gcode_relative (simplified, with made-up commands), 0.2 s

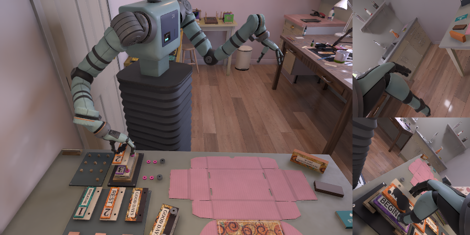R 66 -479 922, 0 1 -100, 94 35 0, 54, tips 13 7 104, 20 73 106, 5 73 105. L 524 184 1116, 0 0 -100, -100 0 0, 81, tips 13 10 103, 18 -89 104, 3 -90 105. Base. Camera 527 -976 1519, -34 75 -57, 92 40 -3

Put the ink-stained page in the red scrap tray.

T1 G91 G1 X-0.1 Y-1.4 Z3.9 A0.0 B0.1 C-1.0 S38.8
